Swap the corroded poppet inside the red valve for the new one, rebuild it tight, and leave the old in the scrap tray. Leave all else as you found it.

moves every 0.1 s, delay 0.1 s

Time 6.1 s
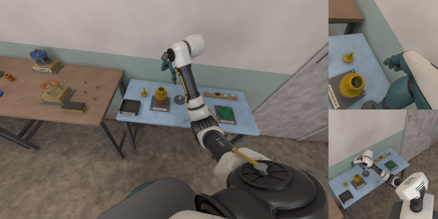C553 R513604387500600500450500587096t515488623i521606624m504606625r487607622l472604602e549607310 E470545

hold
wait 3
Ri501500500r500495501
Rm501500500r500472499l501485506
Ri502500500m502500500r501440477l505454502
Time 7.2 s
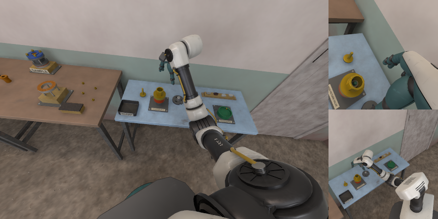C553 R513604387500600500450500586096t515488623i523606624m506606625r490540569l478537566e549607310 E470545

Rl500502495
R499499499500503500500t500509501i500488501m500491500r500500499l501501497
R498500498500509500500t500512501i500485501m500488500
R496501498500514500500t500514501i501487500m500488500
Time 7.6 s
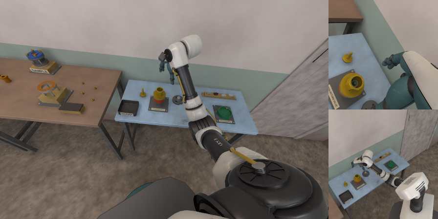C553 R513605386500600500455500589086t515496624i523594626m506599625r490540566l479539560e547608310 E470545

R496501498500517500500t500510500i501496500m500489500
R496502499500518499500i500497500m500495500
R496502499500518499500t500501500i500499500m501500500
R496502499500518500500t500506500i500495500m500498500r500500499
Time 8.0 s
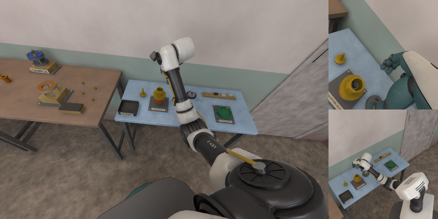C553 R511606386500600499479501598070t515505624i524589625m506590625r490540566l479539560e537610307 E470545

R496501499501519500500t500501500i500499500
R496502499501519499500t500506500i500497500m500496500
R496502498500518499500t500498500i500501500m500499500
R496502498500518500500t500498500
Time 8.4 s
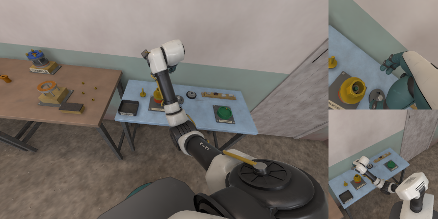C553 R510608386500600500506500600063t515509624i524586625m506587625r490540566l479539559e528611305 E470545

R496502499500518500500
R495502499500518500500
R496502499500518499500
R496502499500519499500
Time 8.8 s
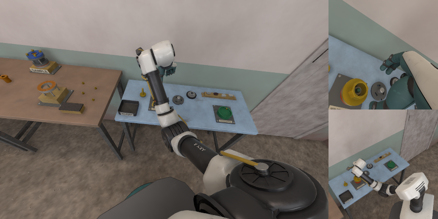C553 R508609386500600500532500595066t515506624i524587625m506587625r490540566l479539559e520610303 E470545

R496502499500518500500
R496502498500518500500
R496502498500519500500
R496502499500519500500
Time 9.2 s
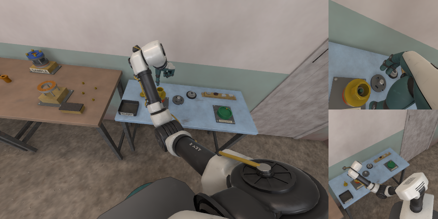C553 R507611386500600500557500582066t515506624i524587625m506587625r490540566l479539559e514607303 E470545

R496502499500518499500
R497504499500516499500
R497507499501513500500
R498508498500508500500
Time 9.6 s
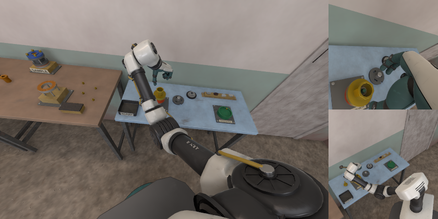C553 R506614386500600500574500567066t515506624i524587625m506587625r490540566l479539559e511605304 E470545

R499504498500504500500
hold
hold
R500505499500499500500t500504500i500496500m500496500
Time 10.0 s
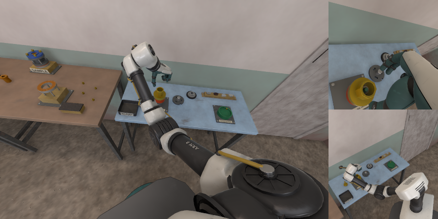C553 R505615386500600500577500564066t515506624i524587625m506587625r490540566l479539559e510605304 E470545

R500512500t500505500i500495500m500495500
R500520500500499500500t500505500i500495500m500495500
R500523500500498500500t500501500i500499500m500499500
R500524499t500511499i499495500m500495499r500500499l500500499
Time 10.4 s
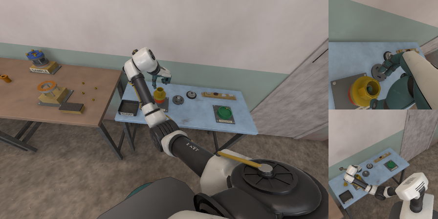C553 R505623387500600499575500566057t515511624i524582625m506582625r490540566l479539559e512608302 E470545

R500522498t500502500i500498500m500498500r500500501l500500501
R499518498t500511499i500494499m500494499r500500499l500500499
R499514498t500497500i500501500m500501500r500500501l500500501
R500506499
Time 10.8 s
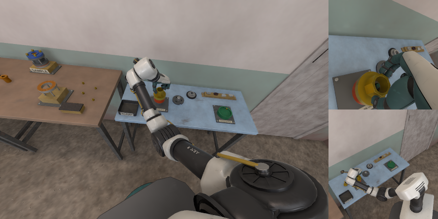C553 R505632387500600500575500566045t515519624i524578625m506578625r490540565l479539559e513611299 E470545

R500501499
hold
hold
Rt500505500i500495500m500496500
hold
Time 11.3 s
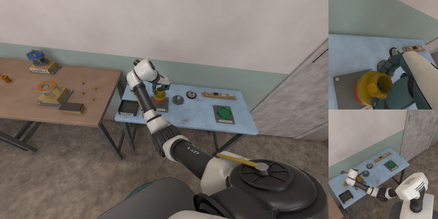C553 R505632387500600500575500566050t515515624i523579625m506580625r490540566l479539560e513611299 E470545

Rt500505500i500495500m500496500
Rt500504500i500495500m500496500
Ri500495500m500496500
Rt500499500i501500500m500496500
Rt501514497i499493498m500494498r500500498l500500499
Rt503531491i498485496m500487496r500500497l500500497
Rt504542484i498478494m500481493l501500497
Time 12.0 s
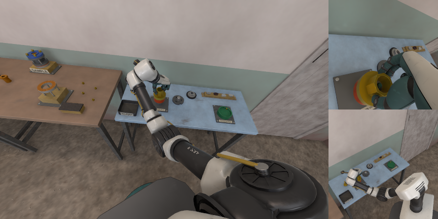C553 R505632387500600500575500566039t515520624i523574625m506574625r490540565l479539559e513611299 E470545

R500498499500498500500r500500497
R500498499500495500500t504541484i498477494m499480493r500500497l501501497
R500498499501491500500
R500498499501487500500r500500497l500500498
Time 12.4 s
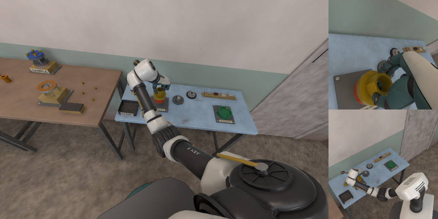C553 R505632387500600499572500569037t516521624i524574625m506573625r491540562l479540555e514612298 E470545

R499498499500479500500r500500497l500500498
R499498500500470500500
R499498500500460500500t498541483i498476493r499501498l500501498
R498498500500452501500t493541483m501484494l500501498
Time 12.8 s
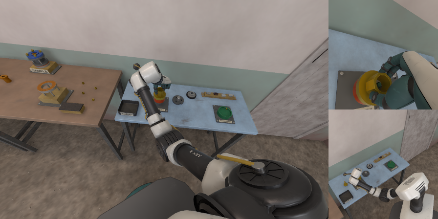C553 R506632387500600499545501589035t526522624i523574625m504570624r491540559l479540553e521617295 E470545

R497498500501447501500t488540483r500501498
R496498500501446501500t486540483m502486494r500501499l500501499
R497498499500447501500
R499499499500448500500
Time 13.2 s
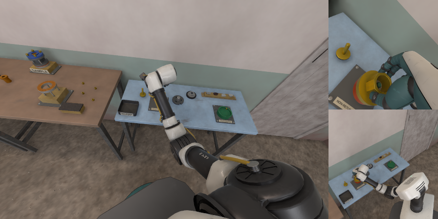C553 R505632387500600499474501597036t516521624i525572625m506572625r490541557l478541551e538619298 E470545

R500498500500447500500i497479494m500481493r500502499
R501498500500447501500
R501499500500448501500
R501499500500448501500t503541483i496480494
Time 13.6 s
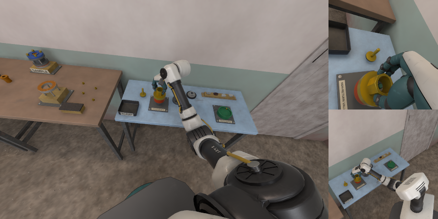C553 R505632387501600500410501544036t513521624i526571625m506573625r490543556l478542551e549611307 E470545

R500498501500448501500
R500498501500449500500
R500498501500456500500
R500498501500463500500
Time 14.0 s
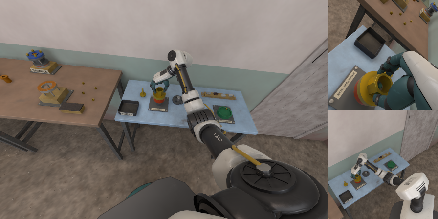C553 R505632387500600500402500482036t514521624i526572625m506573625r490543556l478542551e541597319 E470545

R499498500500467500500t503541484
R499498500500478500500
R499498499500491500500
R499498499500498500500
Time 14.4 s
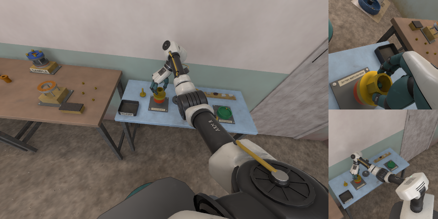C553 R505632387500600500415500447036t516522624i526572625m506573625r490543556l478542551e533586325 E470545

hold
hold
R500498498
hold
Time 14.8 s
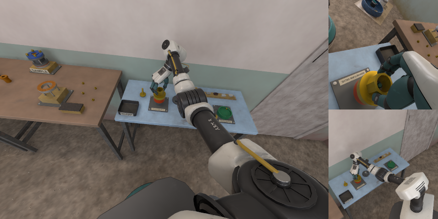C553 R505632387500600500416500446036t516522624i525572625m506573625r490543556l478542551e533586325 E470545

hold
hold
Ri496478493
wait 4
Rt500524493i498487497m500489496
R499498499500501500500t500502500i500499500m500499500
R499498499500503500500t500498500i500502500m500502500
R499498499500506500500t500497500i500504500m500504500
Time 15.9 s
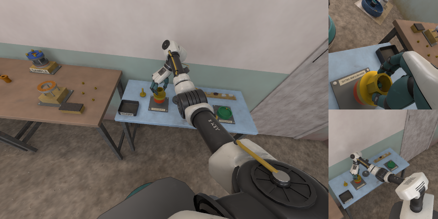C553 R505632387500600500415500447039t516520624i526574626m506574625r490543556l478542551e533587324 E470545

R500499499500513499500t499491500i499508500m500509500r500499502l500499501
R500499498500520499500t499491500i498508500r500498504l501498503
R500498498500531500500t499495500i498503500m500502500r500499503l500498506
R500498498500540500500t499500500r500499506
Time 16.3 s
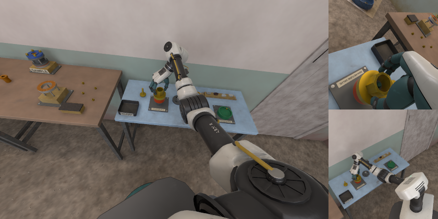C553 R505632387500600500403500474057t515511624i524582626m506582625r490541559l479540554e541596319 E470545

R501498498500546500500t500502500l500500502
R500498498500549500500r500499505l501500502
R499498498500551501500t500501500r500500502
R498499498500552501500r500500502l500500502
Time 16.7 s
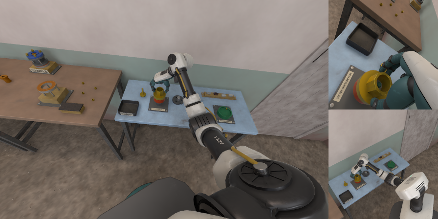C553 R505632387500600500409500541053t515513624i524581626m506580625r490540565l479539558e550610308 E470545

R499499499500552500500
R499498499500551500500
R499498499500551499500
R499499499500552499500
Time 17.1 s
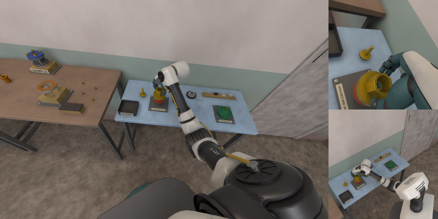C553 R505632387499600500453500588053t515513624i524581626m506580625r490540566l478540559e539619297 E470545

R499499499500552499500
R499498499500552499500
R499498498499551499500
R499498499499551499500
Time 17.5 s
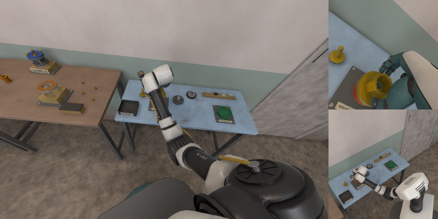C553 R505632387499600500526500597053t515513624i524581626m506580625r490540566l478540559e522617295 E470545

R499499499499552499500
R499498499499552499500
R499498498499552499500
R500497499500551499500
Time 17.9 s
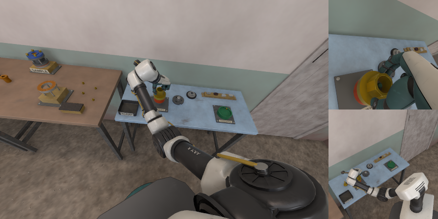C553 R505632387499600500585501553053t515513624i524581626m506580625r490540566l478540559e510606303 E470545

R500497498500537499500
R500497498500517500500
R500498498500504500500
hold
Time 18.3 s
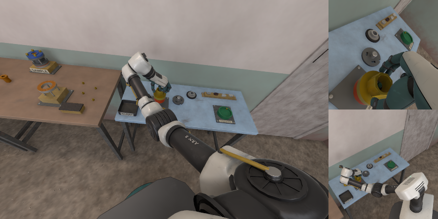C553 R505632386500600500599500513053t515513624i524581626m506580625r490540566l478540559e507598308 E470545

R500498499t500502500i500498500m500498500
R500499499500499500500t500505500i500495500m500495500
hold
R500498499500498500500t500504500i500495500m500495500
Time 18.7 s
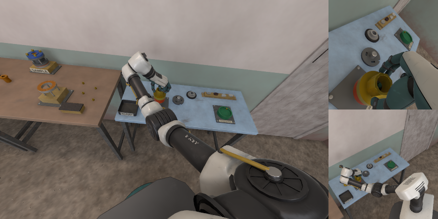C553 R505632387500600500599500514047t515516624i524578626m506577625r490540566l478540559e507598309 E470545

Rt500499500i500495500m500495500
R500498499500498500500i500494500m500495500
R500498499500497500500i500494500m500501500
R499498498500490500500t500506499i500497499m500498499
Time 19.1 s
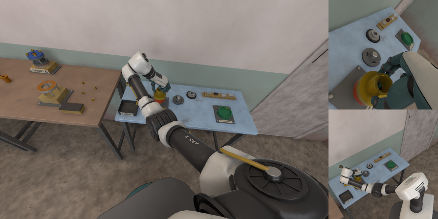C553 R506632387500600499599500517043t515515624i524572626m506573625r490540566l478540559e508598308 E470545

R499498498501481500500t501515498i499494498m500494498r500500498l501500498
R499498499501468501500t501522496i499490497m500490497r500500497
R499498499500457501500i499488497m500490497l501500497
R499498499500451500500t500520496i499487497m500489497r500500497
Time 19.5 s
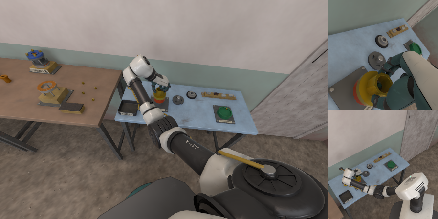C553 R505632387500600500587501549038t516519624i523572625m506572625r491540564l479540557e512608301 E470545

R499498499500448500500r499500497l500500498
R499498499500448500500l500500498
R499498499501449500500r500500497l500501498
R499498498501449500500
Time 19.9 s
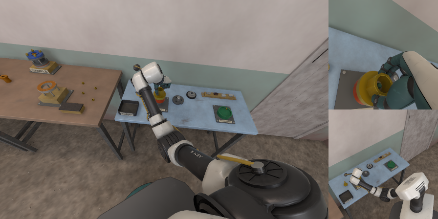C553 R505632387500600500523500597038t516519624i524571625m506572625r490540560l479540554e524618295 E470545

R499498498500449500500r500501497l500501498
R499498498500448500500
R499498498500449500500
R500498498500449501500t500521495r500501498l500501498
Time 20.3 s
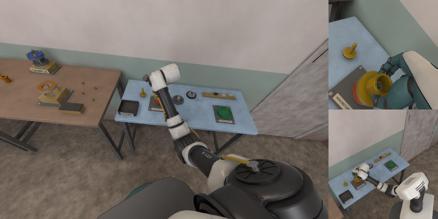C553 R505632387501600500459500591038t516519624i524571625m506572625r490541558l478541552e541618298 E470545

R500498498499449501500
R500498498499448501500
R500498498499448500500r499502499
R500498499500449500500
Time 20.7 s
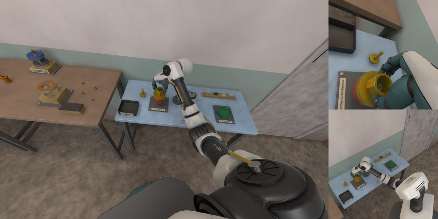C553 R505632387501600500408501539038t515519624i524571625m506572625r490542556l478542551e549608309 E470545

R500498499500450501500
R500498498499454501500
R500498499499461500500
R500498499500467500500
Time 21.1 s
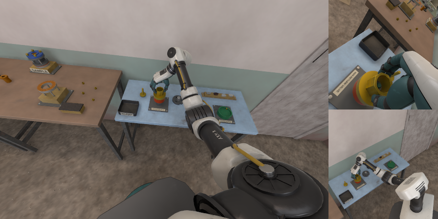C553 R505632387500600499406500467038t516519624i524572625m506571625r489543555l478542551e539594321 E470545

R501498498501475500500
R501498498500486499500
R501498498500496499500
hold
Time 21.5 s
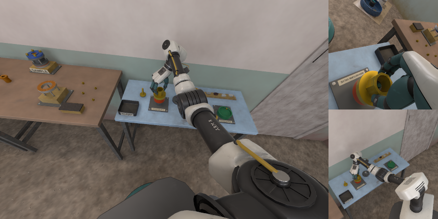C553 R505632387500600499416500446038t516519624i524572625m506572625r489543555l478542550e533585325 E470545

hold
hold
Rt499510499i499494499m500495499
R500498498500502500500t501500500i500499500m500499500
R500498498500504500500t500498500i500502500m500502500
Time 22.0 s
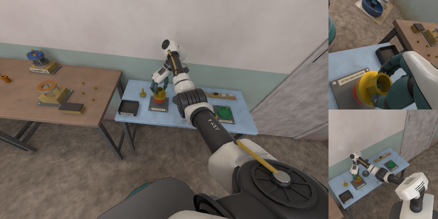C553 R505632387500600500415500447039t516518624i524572625m506572625r489543555l478542550e533586325 E470545

R501498498500506500500t500496500i500504500m500504500
R500498498500512500500t500494500i500508500m500508500r500499502l500499501
R500498498500519499500t499495500m500507500r501496504l501498505
R500498498500530500500t499498500i500504500m500504500r500499505l500499504
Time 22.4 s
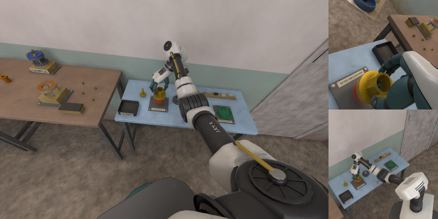C553 R505632387500600500408500462053t516513624i524580626m506580625r490542557l478541552e538592322 E470545

R500498498500540500500r500499503l501498504
R500499498500546500500t500501500r500501505l501499504
R499498498500549500500t500501500l501499504
R499498499500551500500
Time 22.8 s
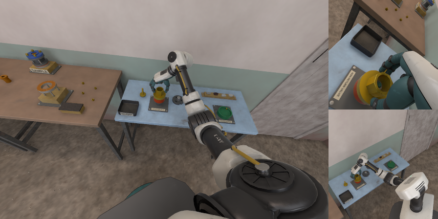C553 R505632387501600499403501525053t515513624i524581625m506581625r490541563l479539558e549607311 E470545

R498498499500551500500r500500502l500500502
R498499499501552500500
R499499499501551500500r500499501
R500499498500552500500r500499501
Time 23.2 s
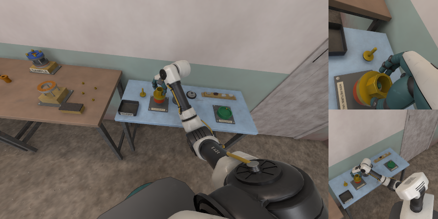C553 R505632387500600500445500583053t515513624i524581625m506581625r490541565l478539560e544617300 E470545

R500498498500552499500
R499498499499552499500
R499498499499552499500
R499499499499552499500
